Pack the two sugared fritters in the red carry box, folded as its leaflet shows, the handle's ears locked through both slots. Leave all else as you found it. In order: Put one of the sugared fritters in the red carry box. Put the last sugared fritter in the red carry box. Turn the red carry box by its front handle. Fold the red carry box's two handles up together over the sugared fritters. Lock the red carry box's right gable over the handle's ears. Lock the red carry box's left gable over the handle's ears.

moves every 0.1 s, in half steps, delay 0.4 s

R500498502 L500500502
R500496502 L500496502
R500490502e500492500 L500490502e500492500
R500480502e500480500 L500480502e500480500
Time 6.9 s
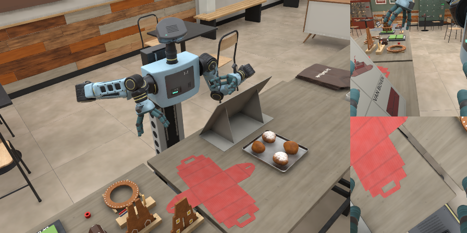C533 R456676500527590466405530505112t519434631i519566631m481566631r481434631e374647548 L547676585420507440441505580112t519566631i519434631m481434631r481566631e553725658

R500470502e500468502 L500470502e498468501
R500458502e500458502 L500460502e498458501
R500448502e500450500 L500450502e500452500
R500438502e501448496 L500440502e505446497
R500434502e501448494 L500434502e509444496
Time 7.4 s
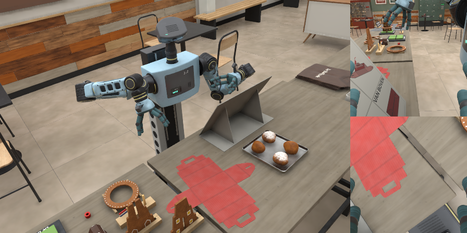C533 R456673500527590466405530505112t519434631i519566631m481566631r481434631e374644548 L547674585420507440441504580112t519566631i519434631m481434631r481566631e553722658

R500438502e501448496 L501438502e507444497
R501440502e501448496 L501440502e504446499
R501446502e500446500 L500446502e498448500
R501446502e500446500 L499446504e498448500
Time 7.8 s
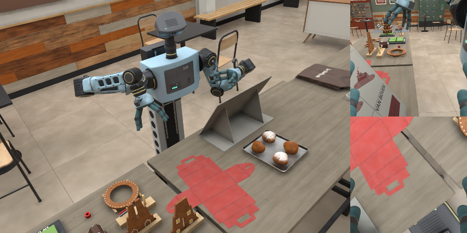C533 R456665500527590466405531505112t519434631i519566631m481566631r481434631e374636547 L547666585420507441441504580112t519566631i519434631m481434631r481566631e554714658

R500446502e500448500 L499446504e500448500
R499446504e500448500 L500448502e500448500
R499448504e500448502 L500450502e498448501
R500446502e500448500 L500448502e500448500
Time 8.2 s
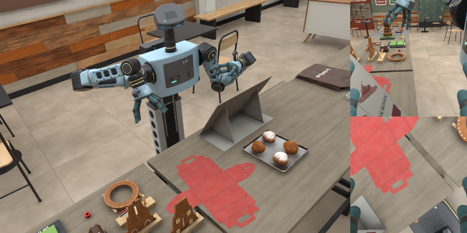C533 R456655500527590466405531505112t519434631i519566631m481566631r481434631e374627547 L547656585420507440441504580112t519566631i519434631m481434631r481566631e554705658

R500448502e500448500 L500448502e500448500
R500448502e500448500 L500448502e500448500
R500450502e500448502 L500450502e498448501
R500446502e500448500 L500446502e500448500
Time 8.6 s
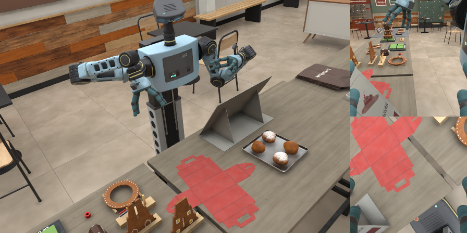C533 R456646500527590466405530505112t519434631i519566631m481566631r481434631e374618547 L547647585420507441441504580112t519566631i519434631m481434631r481566631e554696658

R499446504e500448500 L499448504e498448500
R501446504e500448500 L499446504e500448500
R501448502e500448500 L501450502e498448501
R500448502e500446500 L501448502e500446500
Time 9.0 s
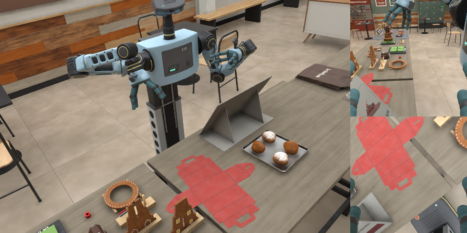C533 R456637500527590466405530505112t519434631i519566631m481566631r481434631e374610547 L547638585420507440441504580112t519566631i519434631m481434631r481566631e554687658

R500446502e500446500 L500446502e500446500
R500446502e500446502 L500446502e500446500
R500446502e500446500 L500446502e500446500
R500444502e500446500 L500446502e500446500
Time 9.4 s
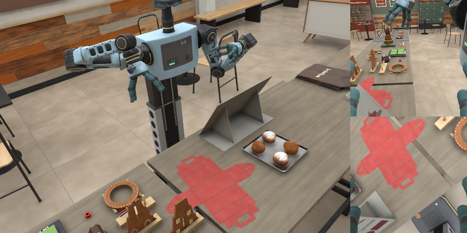C533 R456628500527590466405530505112t519434631i519566631m481566631r481434631e374601547 L547629585420507440441504580112t519566631i519434631m481434631r481566631e554678658

R499444504e500446500 L499446504e498446500
R499444504e500446500 L499444504e498446500
R499448504e500444502 L499448504e496446501
R500456502e499442506 L500454502e491448504
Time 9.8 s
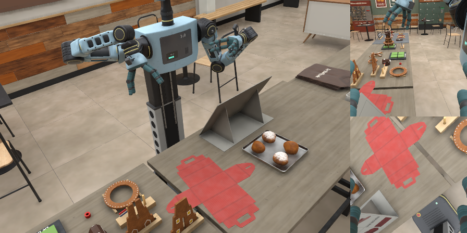C533 R456619500527590466405530505112t519434631i519566631m481566631r481434631e374592547 L547620585420507440441504580112t519566631i519434631m481434631r481566631e554669658

R500466502e498450508 L500466502e491456504
R500476502e499466506 L500476502e493470503
hold
hold
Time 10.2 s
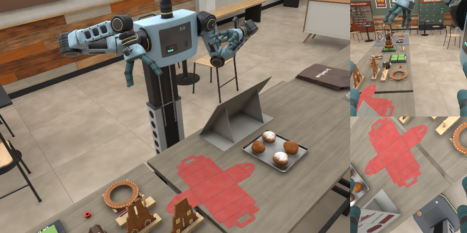C533 R456610500527590466405530505112t519434631i519566631m481566631r481434631e374582547 L547611585420507440441504580112t519566631i519434631m481434631r481566631e554660658

hold
hold
B502499496
B506497485
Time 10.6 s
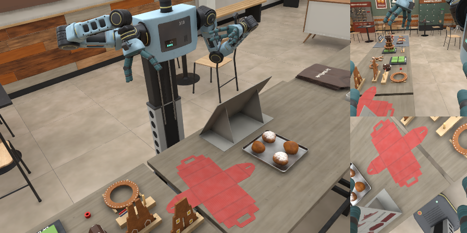C533 R456607500527590466405530505112t519434631i519566631m481566631r481434631e374578548 L547608585420507440441504580112t519566631i519434631m481434631r481566631e553656658

B512494469
B518490454
B523487443
L498500491 B526485435
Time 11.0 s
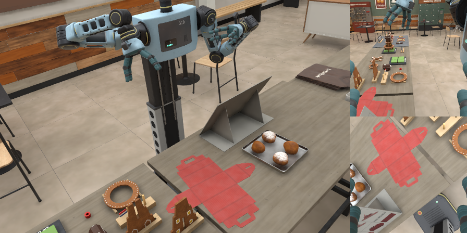C533 R454607500527590466405530506112t519434631i519566631m481566631r481434631e373578549 L546608583419507442442505581112t519566631i519434631m481434631r481566631e554656656

B528484429
B529483427
B528484429
B526485435
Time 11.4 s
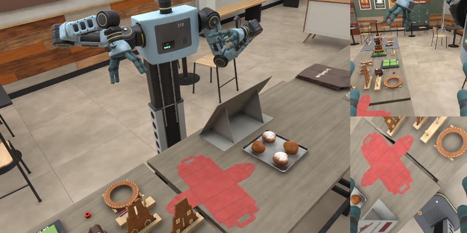C533 R436607494521590462407530522112t519434631i519566631m481566631r481434631e363578555 L540608562411507456456504590112t519566631i519434631m481434631r481566631e559656632

B522487444
B517490456
B512494469
B506497485
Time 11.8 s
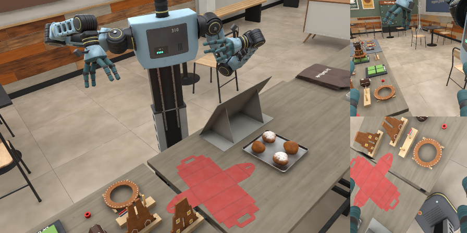C533 R410607491512590459414531541112t519434631i519566631m481566631r481434631e352578567 L526608535403507475476504597112t519566631i519434631m481434631r481566631e560656601

hold
hold
hold
hold
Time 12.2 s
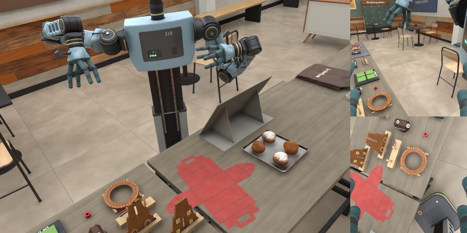C533 R398607491508590458418531549112t519434631i519566631m481566631r481434631e348578573 L517608524401508485485504599112t519566631i519434631m481434631r481566631e558656587

hold
hold
hold
hold
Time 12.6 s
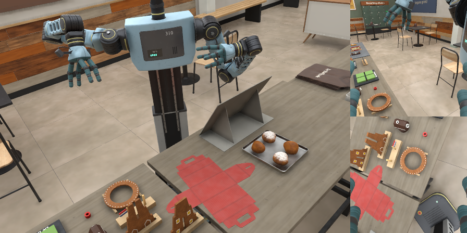C533 R399607492508590457418530549112t519434631i519566631m481566631r481434631e348578572 L518608525401507485485505599112t519566631i519434631m481434631r481566631e558656587

hold
hold
R510504500501500494500
R528510494505500481500
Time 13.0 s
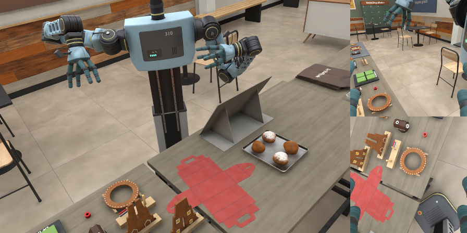C533 R398607491508590458418530549112t519434631i519566631m481566631r481434631e348578572 L518608525401507485485504599112t519566631i519434631m481434631r481566631e558656587

R555520486507500463500
R585526481511500443500
R615530475518504422500
R638526471529512404500e493544441
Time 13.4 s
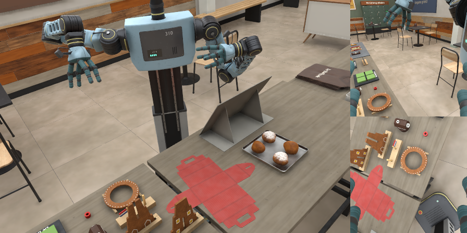C533 R400607491511590458419533549112t519434631i519566631m481566631r481434631e348578572 L518608525401507485485504599112t519566631i519434631m481434631r481566631e558656587

R653518462541522388500e496552431
R659510453553532377500e500556422
R652510437569546370500
R638520417588562369500
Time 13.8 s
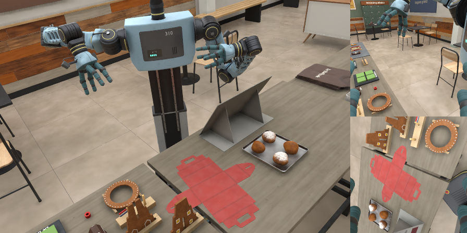C533 R418612487545582466439556555112t519434631i519566631m481566631r481434631e347583565 L518608525401507485485504599112t519566631i519434631m481434631r481566631e558656587

R617550394608578373500e527570404
R596604379627594386500e543576397
R577678374647606405500
R561762397661616427500e577588389
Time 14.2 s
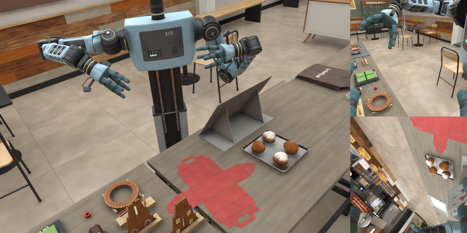C533 R444613477586544474498554584112t519434631i519566631m481566631r481434631e348593550 L518608525401507485485504599112t519566631i519434631m481434631r481566631e558656587

R548828443665624452500
R542858506659624480500
R545834564643614503500
R558768604619602518500
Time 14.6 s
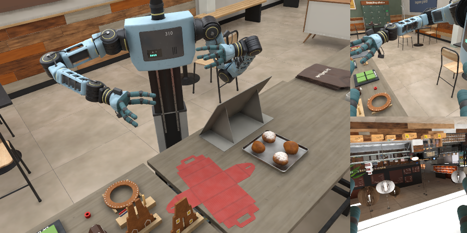C533 R459636456583521448556464574112t519434631i519566631m481566631r481434631e357607532 L518608525401507485485504599112t519566631i519434631m481434631r481566631e558656587

R574694624601588524500
R587628635585574524500e649588479
R594580641577562524500e642578498
R591546647569550522500e632570514
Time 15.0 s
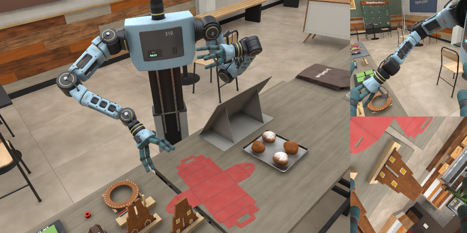C533 R466692459545566441571433479112t519434631i519566631m481566631r481434631e377625519 L518608525401507485485504599112t519566631i519434631m481434631r481566631e558656587

R581520644563540521500e618556523
R567504635557532520500e600544528
R553494617547522517500e582532525
R538490593538516513500e562522523
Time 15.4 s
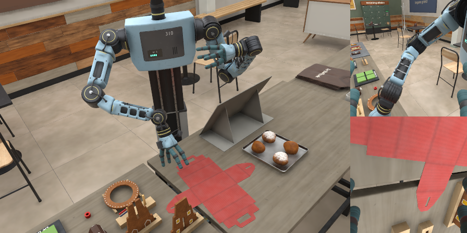C533 R480711482515593467559464428112t519434631i519566631m481566631r481434631e400639518 L519608525401507485485504599112t519566631i519434631m481434631r481566631e558656587

R524492563524508510500
R510494535513504505500
hold
R499498506
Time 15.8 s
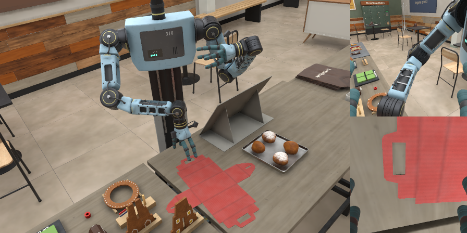C533 R490711503502600494549493413112t519434631i519566631m481566631r481434631e415646522 L519608525401507485485504599112t519566631i519434631m481434631r481566631e558656587

hold
hold
hold
hold
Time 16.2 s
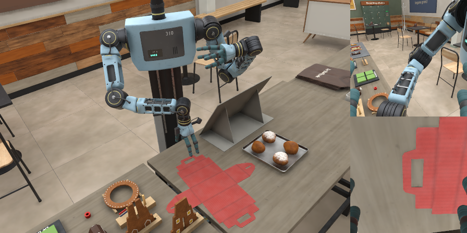C533 R492711507500600500548500412112t519434631i519566631m481566631r481434631e418646523 L519608525401507485485504599112t519566631i519434631m481434631r481566631e558656587

hold
R495498503
hold
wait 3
L497498503
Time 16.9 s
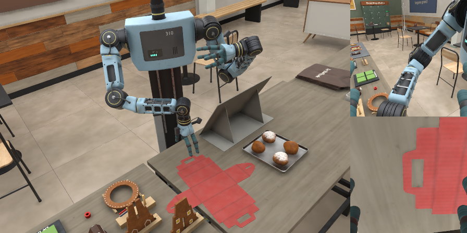C533 R492711507500600500548500412112t519434631i519566631m481566631r481434631e417646523 L519608525401507485485504599112t519566631i519434631m481434631r481566631e558656587

L493490504505504503500
L486478509512510509500e516496492
L478464515523516516500e527490488
L472448522536524521500e537486484
L468434530549532526500e546480480
L465422535565540530500e553472475
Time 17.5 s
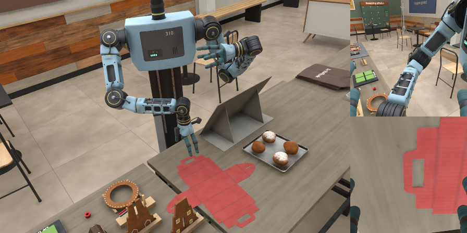C533 R492711507500600500548500412112t519434631i519566631m481566631r481434631e417646523 L518606525401506487487501599112t519566631i519434631m481434631r481566631e559656586

L466412539583548530500e560466473
L469404538605556527500e569456469
L475400529626566523500e573446468
L478398513646572516500e577434469
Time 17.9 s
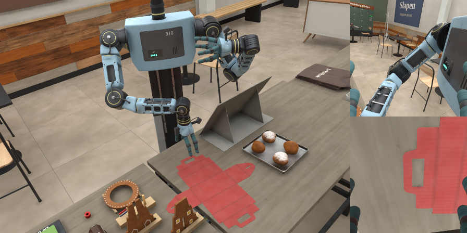C533 R492711507500600500548500412112t519434631i519566631m481566631r481434631e417646523 L513596530400494503505475597112t519566631i519434631m481434631r481566631e566653583

L482402488667576508500e577424471
L483414457687580501500e576414475
L481434422706580497500e574402482
L480464384723578495500e570392490
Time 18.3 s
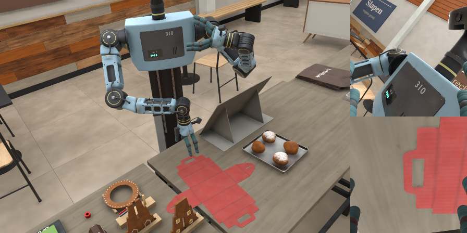C533 R492711507500600500548500412112t519434631i519566631m481566631r481434631e417646523 L509579535408470526539425553112t519566631i519434631m481434631r481566631e578644577

L482506350737572498500e564382499
L492556325747562505500e556374507
L513610314757546517500e547368519
L544660319760524530500e536366529
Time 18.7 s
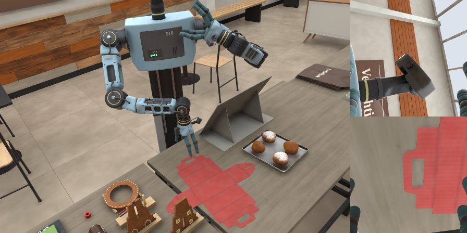C533 R492711507500600500548500412112t519434631i519566631m481566631r481434631e417646523 L507566524418444515536430438112t519566631i519434631m481434631r481566631e591628573

L586702343754496545500e526366539
L626726382743466557500e514368546
L662734431726440563500e502376554
L689726483704416566500e493388558
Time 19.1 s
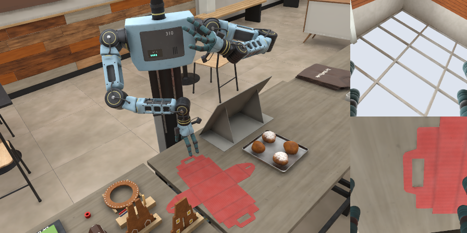C533 R492711507500600500548500412112t519434631i519566631m481566631r481434631e417646523 L508580493419457461508559420112t519566631i519434631m481434631r481566631e599607575

L709702530682394565500
L714672571658380562500
L705640606637372555500
L690608629615368545500e469430554
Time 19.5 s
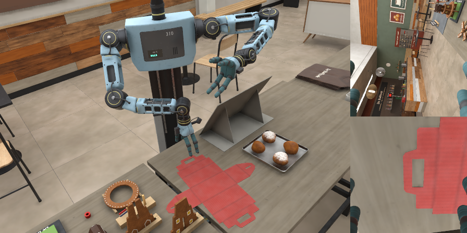C533 R492711507500600500548500412112t519434631i519566631m481566631r481434631e417647523 L532620477440519422480591537112t519566631i519434631m481434631r481566631e601586583

L668580644598370537500e468440550
L644556647581374529500e469450546
L618538645566384524500e468456540
L594522633554396517500e471466534
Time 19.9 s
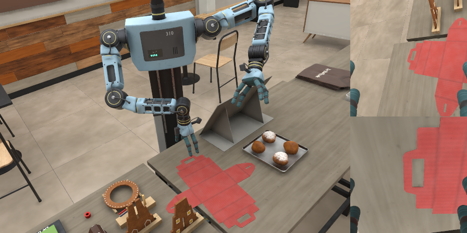C533 R492711507500600500548500412112t519434631i519566631m481566631r481434631e417646523 L568647491478571433421527554112t519566631i519434631m481434631r481566631e596572593

L571512617544410512500e475472529
L553504599535426508500e480480522
L536500576525444506500e485486513
L521498550516462504500e490490508
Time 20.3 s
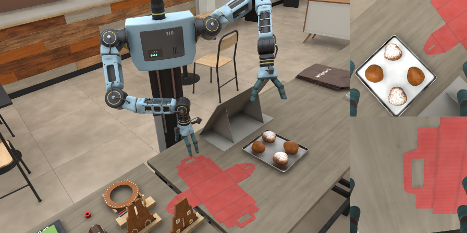C533 R492711507500600500548500412112t519434631i519566631m481566631r481434631e417646523 L590656515502592461400500496112t519566631i519434631m481434631r481566631e591564601

L508500529510480500500e497498503
hold
hold
L498498501500500500500
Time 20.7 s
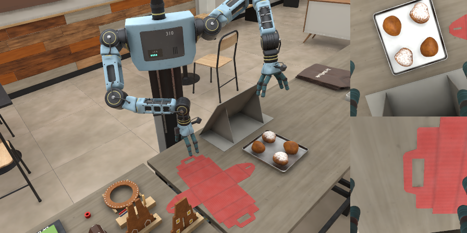C533 R492711507500600500548500412112t519434631i519566631m481566631r481434631e417646523 L598656529508597478408499460112t519566631i519434631m481434631r481566631e587560604

hold
hold
hold
hold
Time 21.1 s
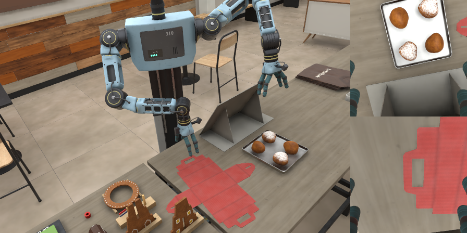C533 R492711507500600500548500412112t519434631i519566631m481566631r481434631e417646523 L598657530509598481410500457112t519566631i519434631m481434631r481566631e587560604

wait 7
R498504501t500509500i500491500m500491500r500509500 L498518501t500490500i500510500m500510500r500490500
R498508501t500512500i500488500m500488500r500512500 L498540501t500488500i500512500m500512500r500488500
R500512502t500511500i500489500m500489500r500511500 L498572501t500489500i500511500m500511500r500489500
R500514502t500511500i500489500m500489500r500511500 L500596502t500496500i500504500m500504500r500496500
R500518502t500511500i500489500m500489500r500511500 L500612502t500493501i500511502m500511502r500489502
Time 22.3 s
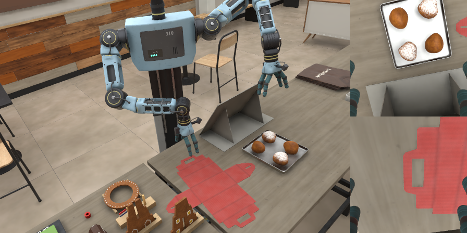C533 R492711507500600500548500412112t519436631i519564631m481564631r481436631e417646523 L598657530509598481410500457112t519564631i519436631m481436631r481564631e588561604

R498520501502500500500t500511495i500489497m500489497r500511497 L498618501t500496500i500504500m500504500r500496500
R498520501t500511488i500489491m500489491r500511491 L498620501
R498518501t500516482i500486485m500486485r500514485 L498620501t500496500i500505500m500505500r500495500
R498514501t500514485i500485483m500485483r500515483 L497614503t500485499i500522499m500522499r500478499
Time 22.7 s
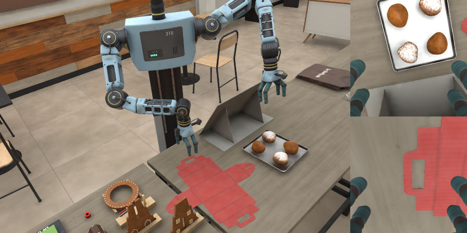C533 R492713507500600500548500412083t519451631i519550632m481550632r481450632e418647524 L599672530509598481410500457090t519553632i519447632m481447632r481553632e593567598

R498512501t500511489i500488486m500488486r500512486 L497604503t500496500i500505500m500505500r500495500
R498510501t500508494i500491490m500491490r500509490 L497582503t500505500i500494499m500494499r500506499
R497508503t500499500i500498499m500498499r500502499 L498558501t500510500
Rt500503498i500493497m500493497r500507497 L498532501
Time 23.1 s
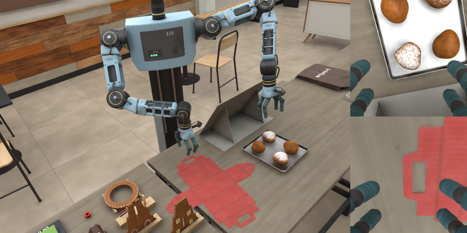C533 R492717507500600501548501412048t519470615i519534619m481534619r481466619e419647524 L599692530509598481410499457073t519545632i519456632m481456632r481544632e599580590

Rt500502499i500497498m500497498r500503498
Ri500499498m500499498r500501498
Ri500499499m500498499r500502499
Rt500501500
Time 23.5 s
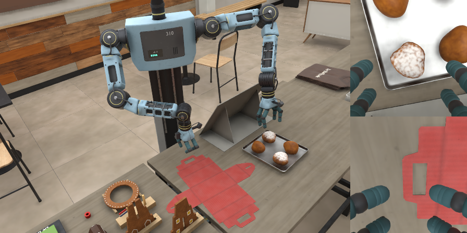C533 R492718507500600501548501412036t519474611i519526612m481526612r481474612e419648525 L599704530509598481410500457082t519549631i519451631m481451632r481549631e601589586

L498498501
hold
hold
L495496503
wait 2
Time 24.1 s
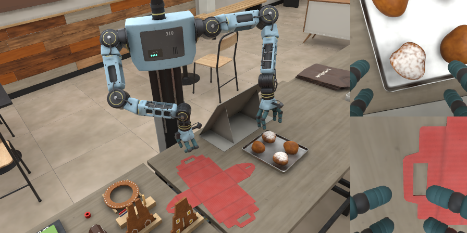C533 R492718508500600501548501412029t519478609i519523609m481522609r481478609e419648525 L599704530509598481410500457084t519550631i519450631m481450631r481550631e601590586

hold
R498518501 L498520500t500496500i500504500m500504500r500496500
R497540503 L499542498t500497500i500505500m500505500r500495500
R497562503 L499564496t500497500i500503500m500503500r500497500
R499572504 L501574494t500497500i500504500m500504500r500496500
R499568504 L502574492t500501500i500500499m500500499r500500499
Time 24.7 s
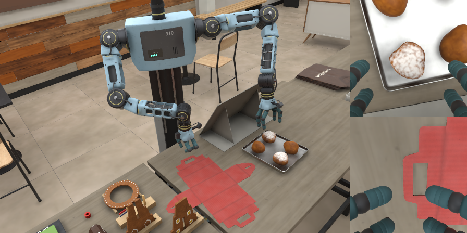C533 R492718508500600501548501412029t519478609i519523609m481522609r481478609e419648525 L599704530509598481410500457084t519550631i519450631m481450631r481550631e601590586

R497556503 L502568492t500497500i500506500m500506500r500494500
R497542503 L501556494t500500499i500499500m500499500r500501500
R496532501 L499544496
R497520503 L499526498t500501500
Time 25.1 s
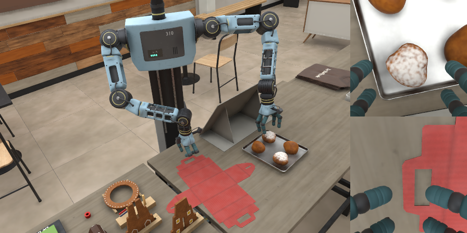C533 R492729508499600501548501412029t519478609i519523609m481522609r481478609e423649528 L599715529509598481410500457075t519546631i519455631m481455631r481545631e601600582

Ri500499500 L498512500
Rm500501500
Rr500499500
hold
